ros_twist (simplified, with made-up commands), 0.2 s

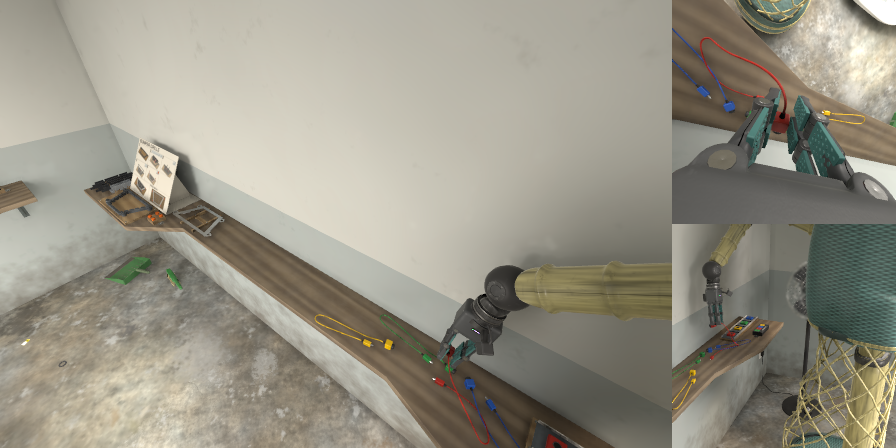R 572 188 205, -21 18 -96, -29 93 23, 21. Head 49 36. Camera 107 66 872, 53 61 -59, 76 -65 0

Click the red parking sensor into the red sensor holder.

twist: {linear: {x: 0.011, y: -0.063, z: 0.085}, angular: {x: 0.01, y: 0.40, z: -1.11}}
gripper: {position: 0.000}
head: {pan: 0.00, tilt: 0.00}
